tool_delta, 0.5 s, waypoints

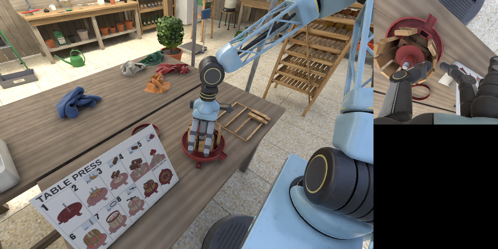R 80 548 515, -2 100 -9, -23 -9 -97, 18, tips 0 -22 176, 30 123 158, 0 20 178, -30 124 158. Camera 744, 1 70 72, 100 -2 0

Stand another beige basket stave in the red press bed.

R556480461505496560518t500491500i500500500m500508500r500501499
